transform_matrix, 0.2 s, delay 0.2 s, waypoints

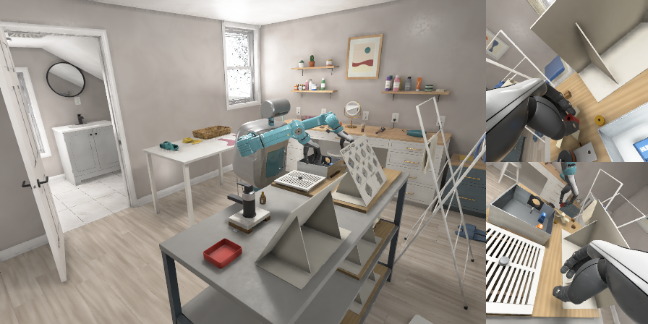R 550 -210 193, 0 0 -100, 40 92 0, 27, tips 15 26 125, 21 68 126, 5 68 126. L 563 228 145, 4 -1 -100, -98 -17 -4, 10, tips 14 -32 124, 21 -57 125, 4 -57 125. Base. Camera 1250 -1461 665, -66 68 -32, 73 69 -4
right matrix: -0.916 0.402 -0.003 0.550 0.402 0.916 0.002 -0.210 0.004 0.000 -1.000 0.193; gripper: 0.027; thumb: 0.015 0.026 0.125; index: 0.021 0.068 0.126; middle: 0.005 0.068 0.126
left matrix: 0.173 -0.984 0.040 0.563 -0.985 -0.174 -0.009 0.228 0.016 -0.038 -0.999 0.145; gripper: 0.010; thumb: 0.014 -0.032 0.124; index: 0.021 -0.057 0.125; middle: 0.004 -0.057 0.125
base: 0.000 0.000 0.000

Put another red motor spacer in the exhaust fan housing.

right matrix: -0.909 0.416 0.001 0.550 0.416 0.909 0.002 -0.210 0.000 0.002 -1.000 0.193; index: 0.021 0.067 0.126; middle: 0.005 0.069 0.126
left matrix: 0.225 -0.974 0.041 0.471 -0.974 -0.225 -0.007 0.177 0.016 -0.038 -0.999 0.131; gripper: 0.000; thumb: 0.015 -0.040 0.122; index: 0.021 -0.052 0.124; middle: 0.004 -0.054 0.123
